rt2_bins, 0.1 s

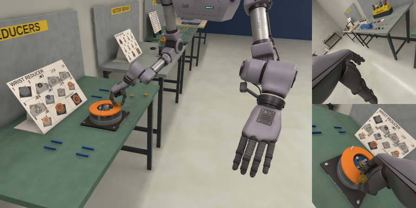R 294 -330 95, 0 1 -100, 59 -81 -1, 20, tips 15 29 124, 22 65 125, 5 65 125, -12 42 56, -28 39 51. L 593 425 300, 0 0 -100, -100 0 0, 96, tips 15 12 123, 26 -105 124, 5 -106 125, -16 -106 122, -40 -102 103. Base. Camera 1125 490 692, -73 -50 -46, -57 82 3

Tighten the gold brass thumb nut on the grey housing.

0 128 128 129 128 127 87 240 128 128 128 128 128 128 128 128 128 128 128 128 128 128 128 128 128 128 128 128 128 0 128 128 128 128 128 128 128 128 128 128 128 128 128 128 128 128 128 128
